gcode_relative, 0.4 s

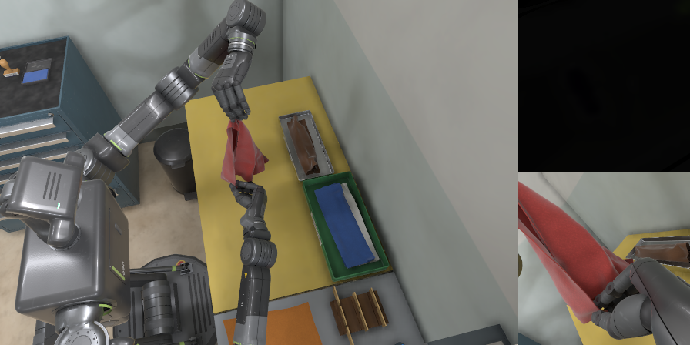R 424 121 204, -53 82 -21, 84 55 0, 0, tips 15 39 125, 23 48 125, 3 47 125, -13 46 122, -28 49 109. L 464 172 432, 8 -57 -82, 74 59 -34, 0, tips 13 -41 124, 22 -52 126, 4 -47 124, -12 -47 122, -28 -49 109. Base. Camera 431 -357 1037, 7 51 -86, 97 -23 -6

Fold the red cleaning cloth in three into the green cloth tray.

T1 G91 G1 X5.0 Y0.0 Z-0.2 A-0.1 B0.0 C-1.4 S0.0
T2 G91 G1 X1.2 Y0.2 Z-0.3 A-0.1 B0.1 C3.7 S0.0
